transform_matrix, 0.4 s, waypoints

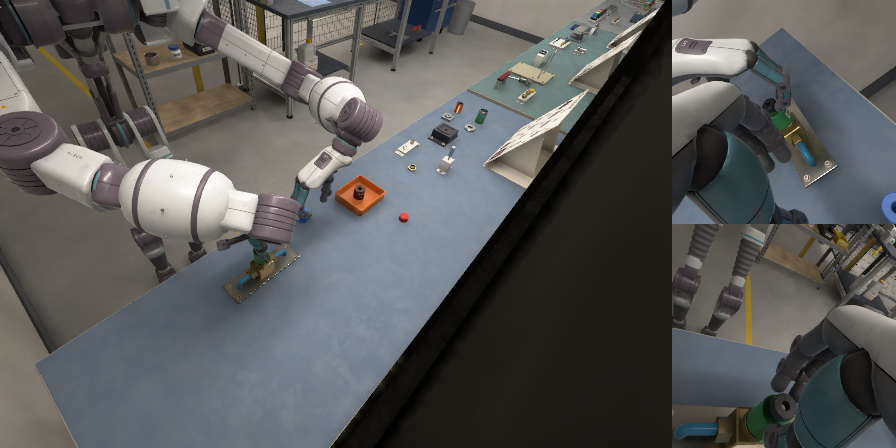R 753 64 124, 0 2 -100, -94 35 0, 33, tips 21 31 153, 34 84 154, 9 85 154. L 748 244 165, 1 0 -100, 0 100 0, 52, tips 21 -22 153, 30 -94 155, 6 -94 155. Camera 1213 -183 804, -43 50 -75, 68 73 9
right matrix: -0.354 -0.935 0.004 0.753 -0.935 0.354 0.022 0.064 -0.022 0.005 -1.000 0.124; gripper: 0.033; thumb: 0.021 0.031 0.153; index: 0.034 0.084 0.154; middle: 0.009 0.085 0.154
left matrix: -1.000 -0.002 0.009 0.748 -0.002 1.000 0.000 0.244 -0.009 0.000 -1.000 0.165; gripper: 0.052; thumb: 0.021 -0.022 0.153; index: 0.030 -0.094 0.155; middle: 0.006 -0.094 0.155

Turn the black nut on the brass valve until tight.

right matrix: -0.178 -0.984 -0.009 0.752 -0.984 0.178 0.005 0.065 -0.004 0.010 -1.000 0.125; middle: 0.009 0.086 0.155
left matrix: -1.000 -0.003 0.009 0.747 -0.003 1.000 -0.001 0.244 -0.009 -0.001 -1.000 0.165; gripper: 0.053; middle: 0.006 -0.095 0.155
